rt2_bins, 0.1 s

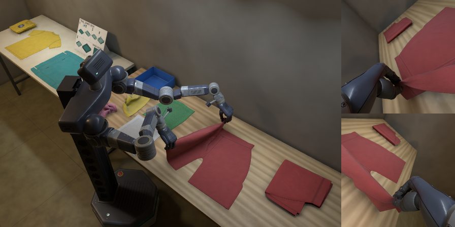R 425 -68 978, -7 5 -100, 82 -57 -8, 0, tips 15 38 126, 22 52 126, 5 52 126, -12 47 122, -28 49 109. L 734 211 916, -7 4 -100, -86 50 8, 1, tips 15 -38 125, 19 -55 126, 5 -53 125, -12 -47 122, -28 -49 109. Base. Camera 650 -1157 2305, -14 71 -69, 99 13 -6

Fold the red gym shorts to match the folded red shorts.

0 128 128 128 128 128 128 255 128 128 128 128 128 128 128 128 128 128 128 128 128 128 128 128 128 128 128 128 128 255 128 128 128 128 128 128 128 128 128 128 128 128 128 128 128 142 118 128
